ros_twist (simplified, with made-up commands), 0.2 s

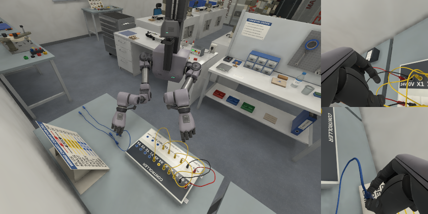R 717 -115 177, 27 -21 -94, 87 47 14, 2, tips 15 33 124, 21 56 126, 5 45 64, -12 43 57, -28 39 52. L 693 287 303, 6 29 -95, -95 -27 -14, 11, tips 15 -28 125, 22 -65 125, 5 -43 74, -11 -40 66, -27 -37 59. Base. Camera 1169 269 936, -70 -20 -68, -32 94 6

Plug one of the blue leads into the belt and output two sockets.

right_twist: {linear: {x: 0.000, y: 0.000, z: 0.000}, angular: {x: 0.00, y: 0.00, z: 0.00}}
right_gripper: {position: 0.000}
right_thumb: {thumb_x: 0.000, thumb_y: 0.000, thumb_z: 0.000}
right_index: {index_x: 0.000, index_y: 0.000, index_z: 0.000}
right_middle: {middle_x: 0.000, middle_y: 0.000, middle_z: 0.000}
right_ring: {ring_x: 0.000, ring_y: 0.000, ring_z: 0.000}
right_little: {little_x: 0.000, little_y: 0.000, little_z: 0.000}
left_twist: {linear: {x: 0.000, y: 0.000, z: 0.000}, angular: {x: 0.00, y: 0.00, z: 0.00}}
left_gripper: {position: 0.011}
left_thumb: {thumb_x: 0.000, thumb_y: 0.000, thumb_z: 0.000}
left_index: {index_x: 0.000, index_y: 0.000, index_z: 0.000}
left_middle: {middle_x: 0.000, middle_y: 0.000, middle_z: 0.000}
left_ring: {ring_x: 0.000, ring_y: 0.000, ring_z: 0.000}
left_little: {little_x: 0.000, little_y: 0.000, little_z: 0.000}
cmd_vel: {linear: {x: -0.024, y: 0.014}, angular: {z: -0.17}}
